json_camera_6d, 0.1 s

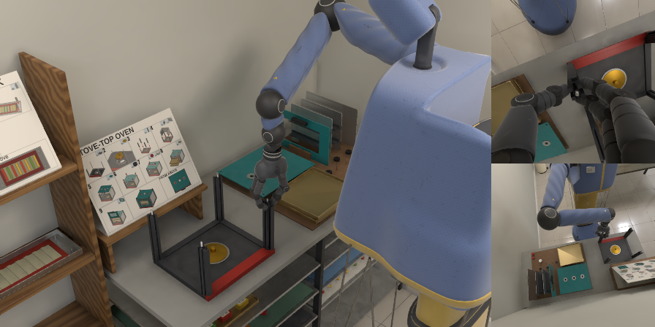R 77 127 2079, -4 85 53, -93 17 -34, 10, tips 0 -16 175, 15 20 178, -15 12 177. Base. Camera 1440, -2 -84 -54
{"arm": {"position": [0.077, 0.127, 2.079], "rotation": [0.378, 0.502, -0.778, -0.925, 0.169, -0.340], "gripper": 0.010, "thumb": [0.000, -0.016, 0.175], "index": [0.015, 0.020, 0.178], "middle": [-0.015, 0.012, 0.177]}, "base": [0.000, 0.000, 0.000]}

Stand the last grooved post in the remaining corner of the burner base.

{"arm": {"position": [0.077, 0.129, 2.080], "rotation": [0.378, 0.511, -0.772, -0.925, 0.173, -0.338], "gripper": 0.000, "thumb": [0.000, 0.009, 0.162], "index": [0.015, -0.013, 0.161], "middle": [-0.015, 0.002, 0.173]}, "base": [0.000, 0.000, 0.000]}
